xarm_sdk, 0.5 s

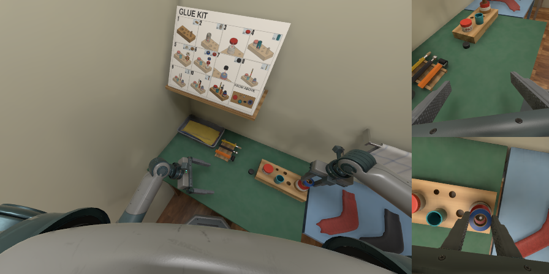R 394 -470 122, 10 -4 -99, -39 -92 0, 45. L 364 14 119, 15 -75 -65, -98 -19 0, 127. Base. Head 6 54. Camera 125 5 800, 58 6 -81, 10 -100 0
right.set_servo_cartesian([394.4, -470.2, 121.7, 179.9, -6.0, -22.9])
right.set_gripper_position(297)
left.set_servo_cartesian([364.4, 13.6, 119.0, 179.9, -49.7, -78.7])
left.set_gripper_position(843)
base.move(0.0, 0.0, 0.0)
head.move(5.7, 54.3)

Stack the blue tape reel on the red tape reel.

right.set_servo_cartesian([395.0, -470.5, 111.3, 179.9, -6.0, -22.9])
right.set_gripper_position(276)
left.set_servo_cartesian([364.2, 13.7, 119.1, 179.9, -49.7, -78.7])
base.move(0.2, 0.1, 0.0)
